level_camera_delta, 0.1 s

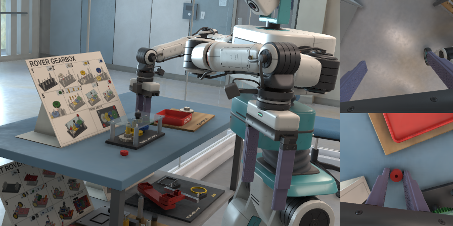R -69 487 1831, 0 100 0, 64 0 -77, 29. L 211 357 911, 0 100 0, -26 0 96, 128. Base. Camera 1351, 2 23 97, 100 -8 0

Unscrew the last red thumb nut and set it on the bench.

R500500500500500500505 L500500500 B500500500
